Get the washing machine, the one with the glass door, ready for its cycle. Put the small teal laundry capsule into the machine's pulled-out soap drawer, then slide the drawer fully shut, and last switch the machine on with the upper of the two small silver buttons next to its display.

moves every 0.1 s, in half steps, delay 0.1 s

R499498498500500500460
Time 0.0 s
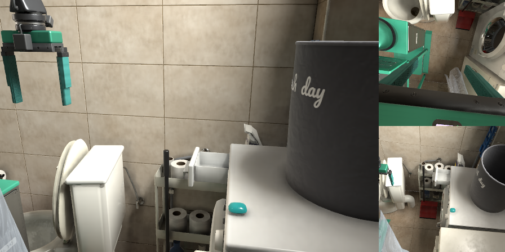C517 R404537423500600500599500484128e304452439

R513504495502504499460
R531512489502512496460
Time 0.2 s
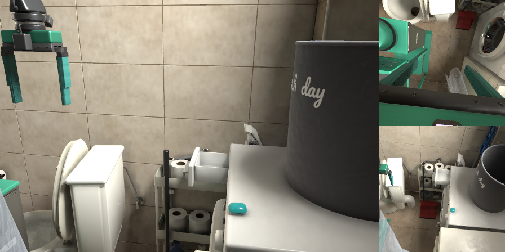C517 R404537423501600500599499483128e305452438

R554520485504520495500
R572524481506528494479
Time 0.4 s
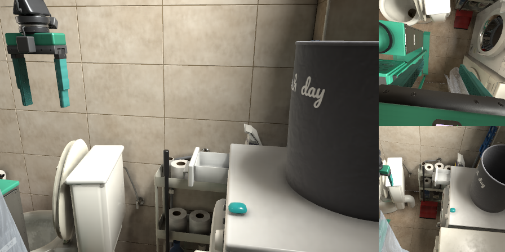C517 R410539421502600501597498476088e310451438

R585530475505532492500
R591532474506534490500
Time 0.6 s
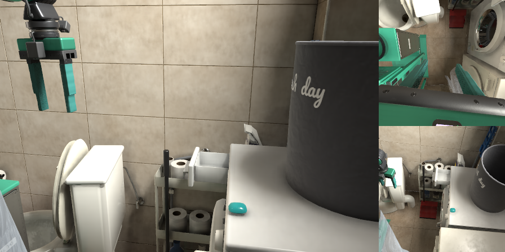C517 R419543419504600503593497464077e319451438

R598534473507538489500
R598534473508538490500
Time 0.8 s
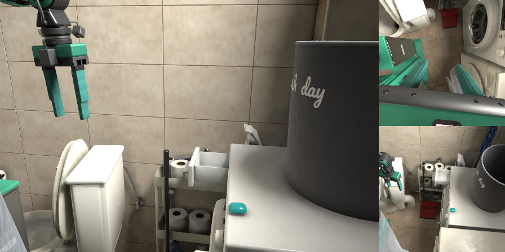C517 R429546417508600504587495451077e329452438

R599534472508536490500
R597534471507536489500
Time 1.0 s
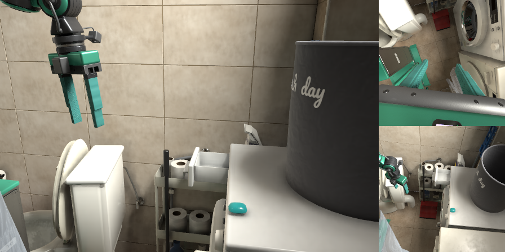C517 R440550414511599505579494440077e340454438

R597534471507538489500
R595532472506536490500
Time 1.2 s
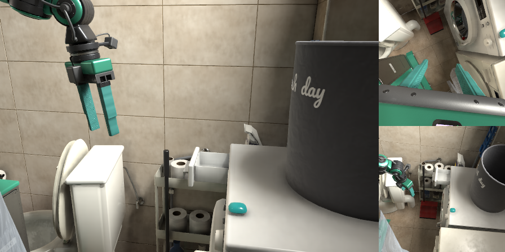C517 R451554411516599506570493428077e349457436

R597532471506536490500e567524488
R599532472507538489500
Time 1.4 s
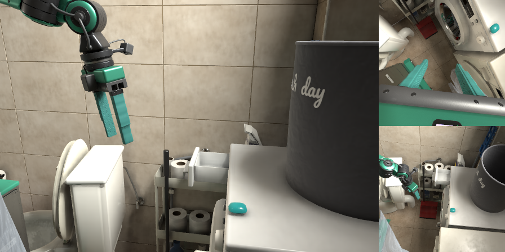C517 R461558409519598505559493420077e357460434

R597532471507538489500
R596532474506536490500
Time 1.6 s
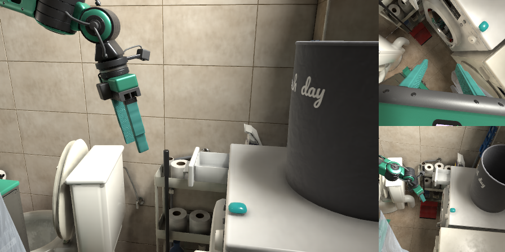C517 R472562406523597505546493412077e365464431

R597532471506536490500
R597532468506536490500
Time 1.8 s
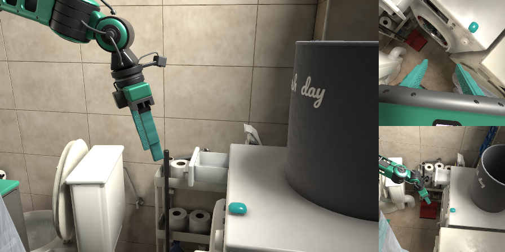C517 R482565403527596504534494406077e372468429

R597534471506536490500
R595532472505536488500
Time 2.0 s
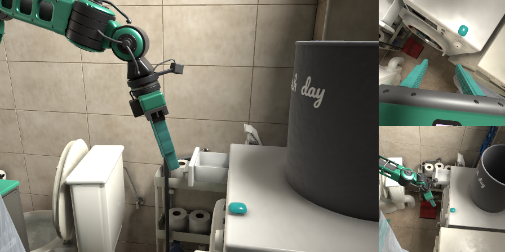C517 R493569400530595502520496402077e380473426

R592530471505536488500
R584526474506532490500
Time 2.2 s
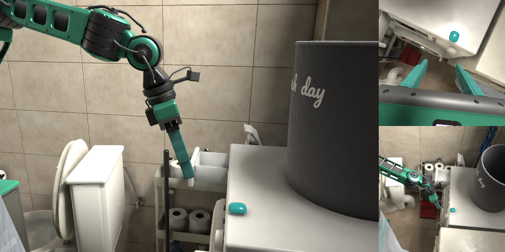C517 R503573398534594499506497400077e386479424

R566522478505526492500
R548516483503520494500
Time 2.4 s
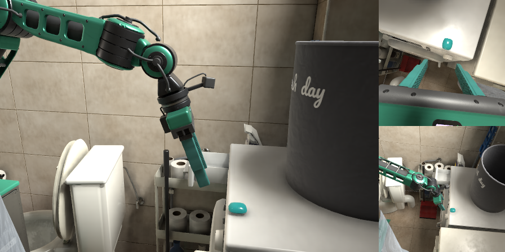C517 R511576395535593498496499400077e392484422

R531508489501512495500
hold
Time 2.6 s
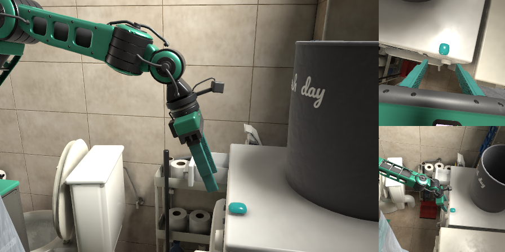C517 R514577394537593497491500400077e394486422

hold
hold
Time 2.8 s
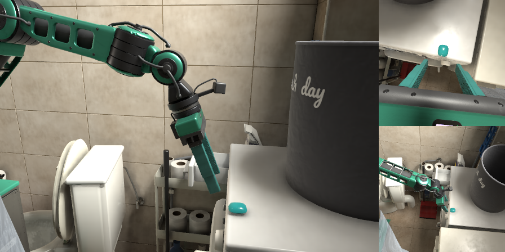C517 R514577394537593497491500400077e394486422

hold
hold
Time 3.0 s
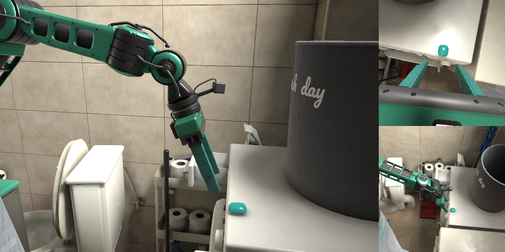C517 R514577394537593496491500400077e394486422

hold
R501498497
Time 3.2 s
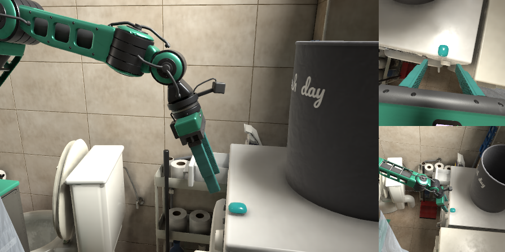C517 R514577394538593496491500400077e394486422

hold
R501498497
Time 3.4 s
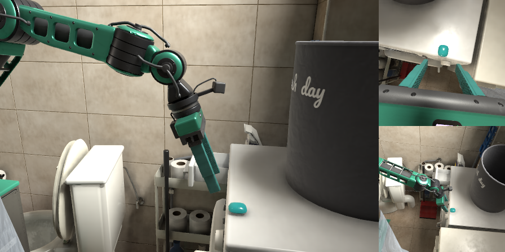C517 R514577394538593496491500400077e394486422

hold
hold
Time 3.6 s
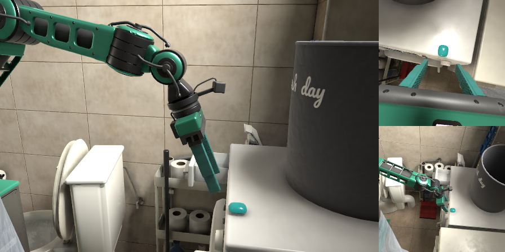C517 R514576394538593496491500400077e394486422

R516512495499500503500
R533526492501500506500
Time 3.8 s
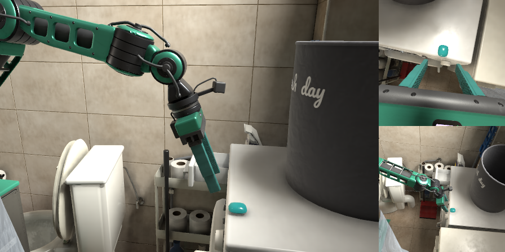C517 R516577394537593496491499400077e395487421

R546540492502500508500
R551544488501500509500
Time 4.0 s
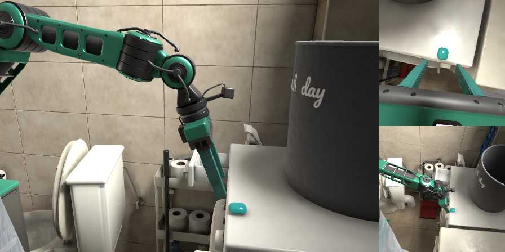C517 R521581393534594497491500400077e401494419

R544550493
R532546495501500502500
